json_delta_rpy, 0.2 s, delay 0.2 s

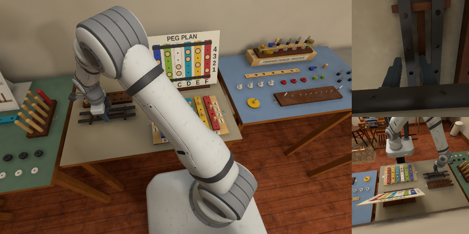R 483 383 14, 0 1 -100, 100 -1 0, 29. Base. Camera -6 139 675, 55 -9 -83, -16 -99 0

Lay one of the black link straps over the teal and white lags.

{"arm": {"position": {"x": 0.2, "y": 0.1, "z": -0.6}, "grip": 0.07}}
